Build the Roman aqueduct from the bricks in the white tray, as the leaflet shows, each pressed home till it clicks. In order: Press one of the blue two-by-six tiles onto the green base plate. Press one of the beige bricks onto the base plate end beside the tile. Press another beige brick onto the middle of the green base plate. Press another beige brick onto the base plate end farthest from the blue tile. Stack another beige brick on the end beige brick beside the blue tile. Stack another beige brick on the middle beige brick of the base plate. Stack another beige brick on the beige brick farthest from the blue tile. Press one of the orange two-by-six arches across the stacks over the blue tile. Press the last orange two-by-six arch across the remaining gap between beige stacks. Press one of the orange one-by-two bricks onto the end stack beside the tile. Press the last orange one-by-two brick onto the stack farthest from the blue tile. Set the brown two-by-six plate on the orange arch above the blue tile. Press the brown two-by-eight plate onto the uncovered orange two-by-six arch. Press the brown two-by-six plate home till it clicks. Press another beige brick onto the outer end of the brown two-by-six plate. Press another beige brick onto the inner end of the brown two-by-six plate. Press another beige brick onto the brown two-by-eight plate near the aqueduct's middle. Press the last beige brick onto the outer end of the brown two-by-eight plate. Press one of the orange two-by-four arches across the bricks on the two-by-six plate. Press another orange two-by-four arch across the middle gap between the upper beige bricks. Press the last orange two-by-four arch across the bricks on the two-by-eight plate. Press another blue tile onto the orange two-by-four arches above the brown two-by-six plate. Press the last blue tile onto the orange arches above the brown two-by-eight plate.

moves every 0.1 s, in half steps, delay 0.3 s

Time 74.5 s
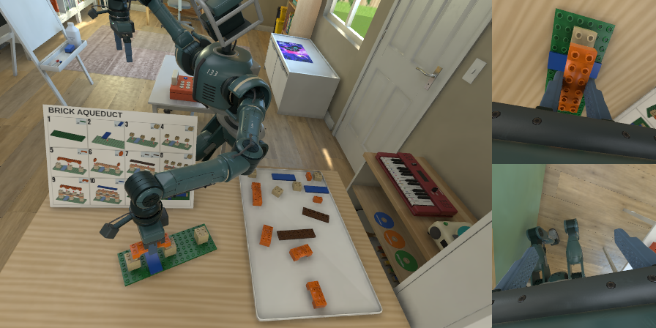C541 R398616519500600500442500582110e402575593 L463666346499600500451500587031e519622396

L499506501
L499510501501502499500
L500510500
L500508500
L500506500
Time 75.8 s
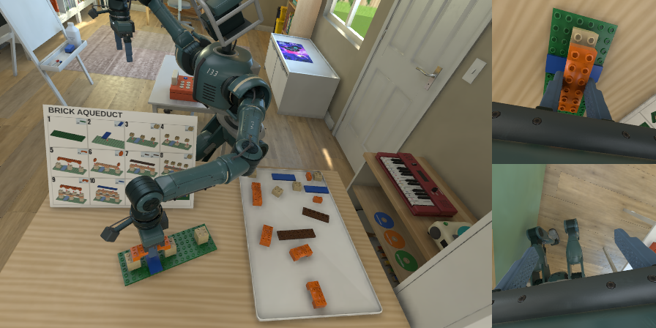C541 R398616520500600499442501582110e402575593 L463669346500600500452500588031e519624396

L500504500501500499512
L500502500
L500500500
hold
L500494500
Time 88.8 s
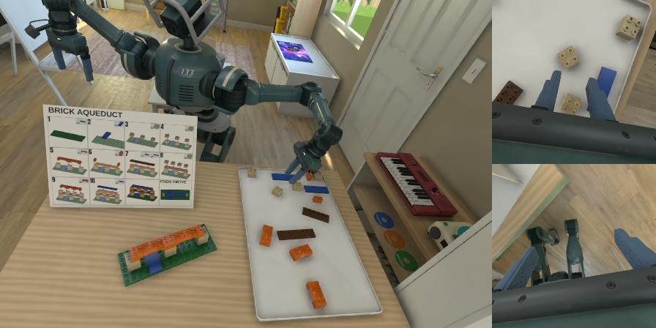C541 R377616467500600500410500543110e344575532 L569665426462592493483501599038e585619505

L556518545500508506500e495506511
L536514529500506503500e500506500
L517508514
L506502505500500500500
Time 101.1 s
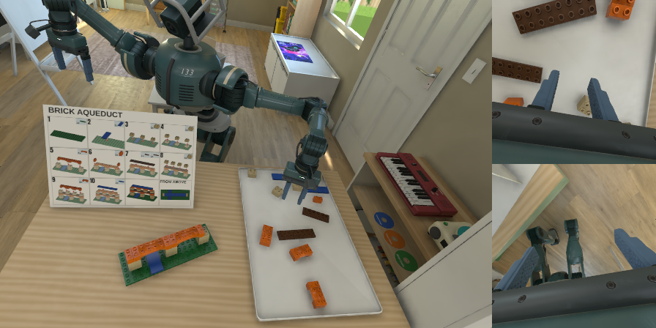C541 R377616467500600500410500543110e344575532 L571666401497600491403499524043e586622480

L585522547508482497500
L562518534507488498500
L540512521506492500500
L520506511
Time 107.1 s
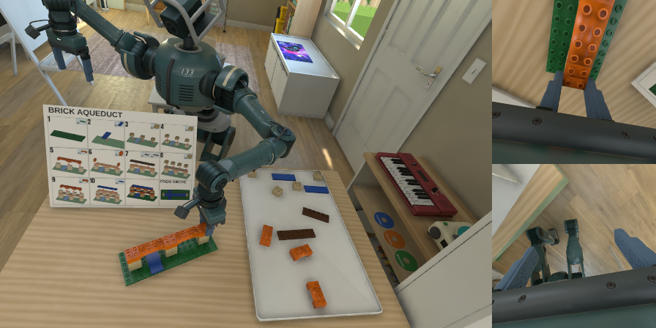C541 R377616467500600500410500543110e344575532 L498669365500600501451499587031e547623421

L501524501
hold
hold
L501512501
L500504500501500499512
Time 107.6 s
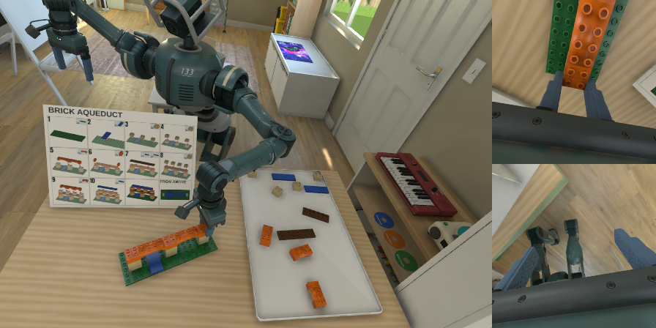C541 R377616467500600499410501543110e344575532 L498669365500600500451500587031e547624421

L500502500
hold
hold
L500494500
L500472500
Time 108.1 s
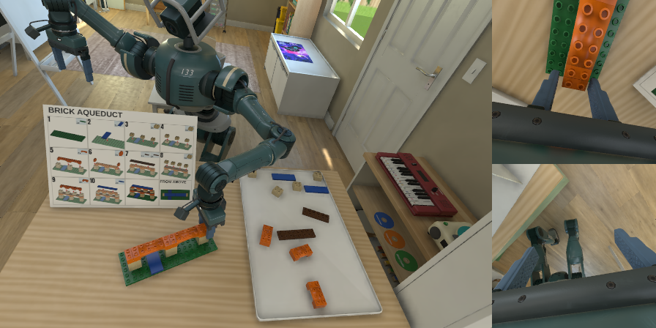C541 R377616467500600500410500543110e344575532 L498670365501600501451500587043e547624421

L504450501500502500500
L529454510500508500500
L560470521500514500500
L591482528500520500500
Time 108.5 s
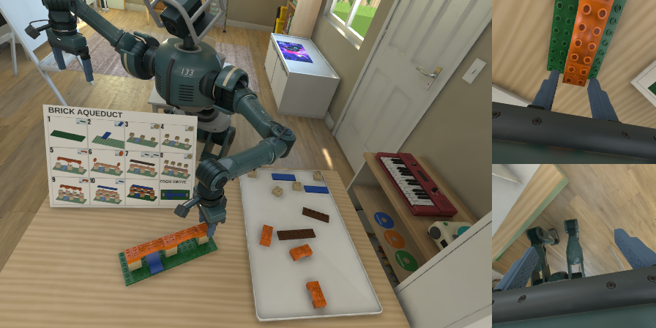C541 R377616466500600500410500543110e344575532 L498666365501600501451500587043e547623421

L609488536501526501500
L617496539501526501500
L619504538500526500500
L619508538500526500500
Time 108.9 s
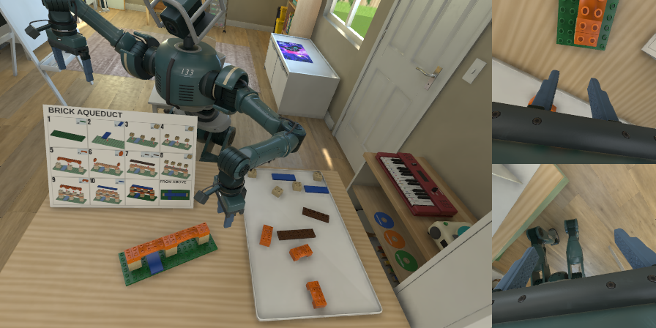C541 R377616466500600500410500543110e344575532 L512659370501600501462500593043e555621426

L617510539500528500500
L619514540500528500500
L617516539500526500500
L617520539500526500500
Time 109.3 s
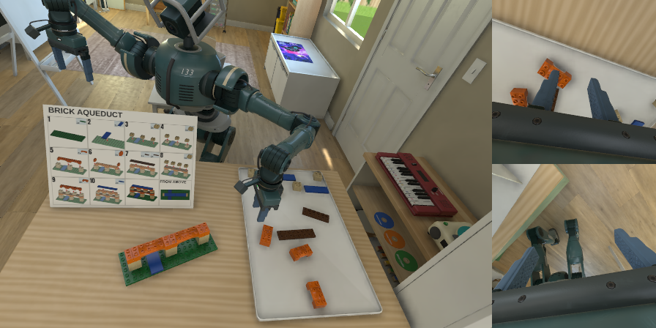C541 R377616466500600500410500543110e344575532 L541661379500600500484500599043e573621445

L617522539500528500500
L617524539500528500500e523502557
L616526538500526500500e518504548
L607528535500524500500e513502542
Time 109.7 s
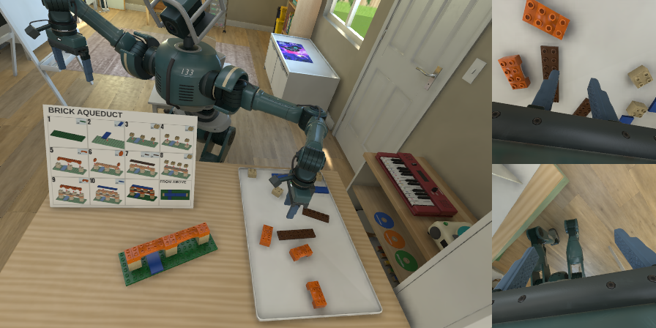C541 R377616466500600500410500543110e344575532 L567665387500600500504500600043e581620461

L594528531499522499500e509498531
L569524523500518497500
L544516514501512499500
L521510506
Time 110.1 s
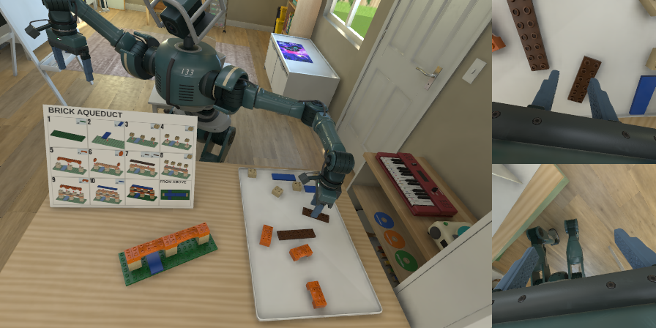C541 R377616467500600500410500543110e344575532 L590671395499600500522500598043e584621470

hold
L500500500
hold
L500504500
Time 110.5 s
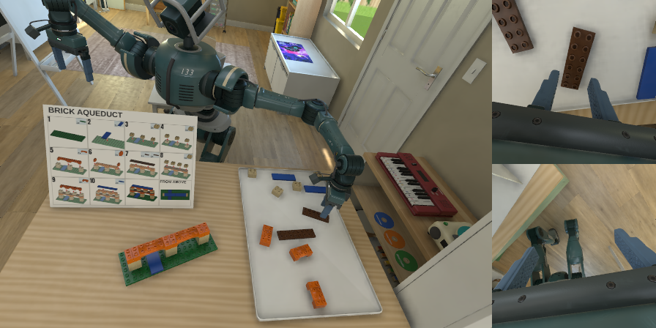C541 R377616466500600500410500543110e344575532 L596673397500600500527500596043e585620471

L500526500
L500548500500502500500
L500540500
L500520500499500501460
L500506500499500501460
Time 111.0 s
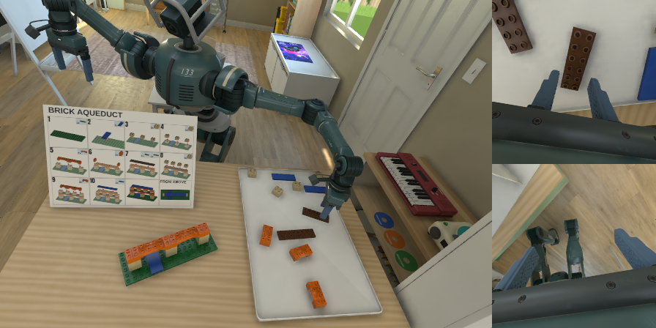C541 R377616467500600500410500543110e344575532 L596677397500600501527499596043e585620471

L500502500500500500460
L500500500499500499467
hold
hold
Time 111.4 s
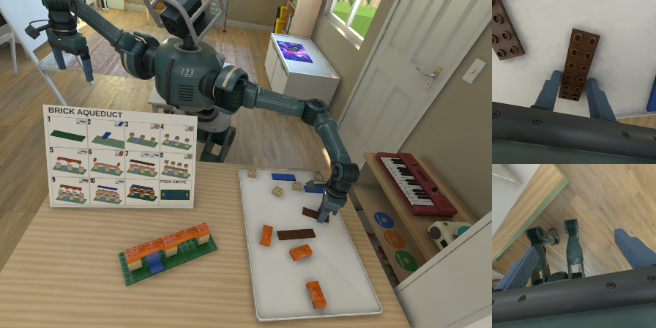C541 R377616467500600500410500543110e344575532 L596681397499600500528500596032e585620471

L500496500
L500472500
L494448497
L471450490501494501500
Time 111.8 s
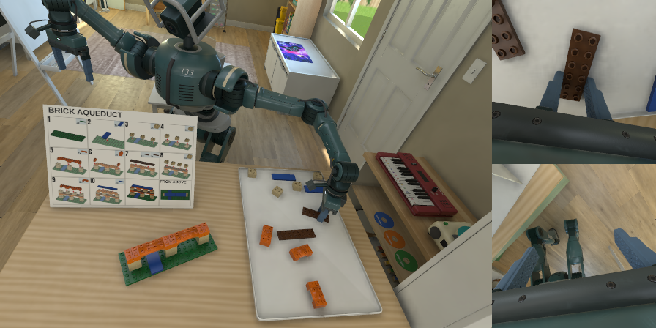C541 R377616466500600500410500543110e344575532 L596681397500600500528500596031e585620471

L444466478503490500500
L417474466501486499500
L400472460500482500500
L391472458500480500500
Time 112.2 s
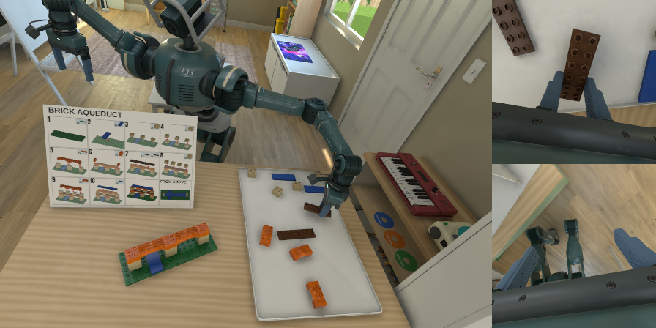C541 R377616467500600500410500543110e344575532 L592672395500600500525500597031e584620469

L388474455501480501500
L388476455500482503500
L388476458499482501500
L388478458500480500500
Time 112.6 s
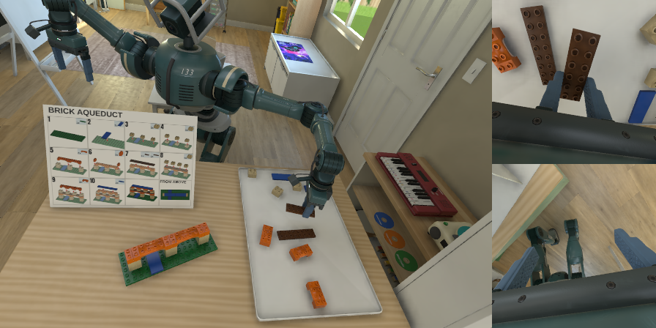C541 R377616467500600500410500543110e344575532 L570666387501600500512500599031e581620459

L388480455500480500500
Re500500500 L388482455500480500500e450494428
L390482457500482500500
L388484455499482501500
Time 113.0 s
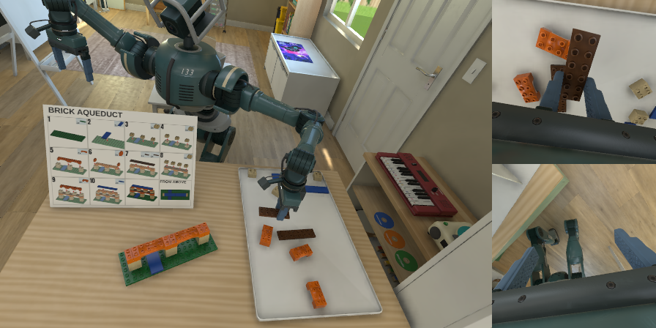C541 R377616467500600500410500543110e344575532 L546661378500600500498500600031e572621444

L387492457499480501500
L387496457500480500500
L387500457500482500500
L388504455499482501500
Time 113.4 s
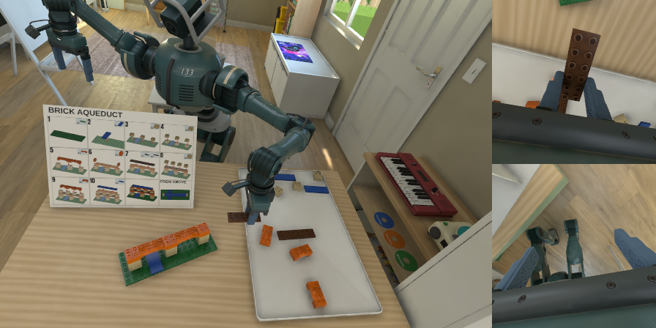C541 R377616467500600500410500543110e344575532 L525658370500600501486499599031e562620432

L388506455497480500500
L387508457499480499500
L387510457500482500500
L394512458499482501500
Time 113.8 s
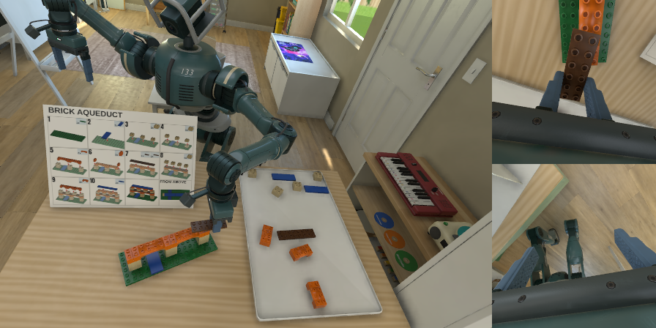C541 R377616466500600500410500543110e344575532 L497658359500600501469499595031e538619417

L403512460497484500500
L426510468497488500500
L447510477497490500500
L474508487
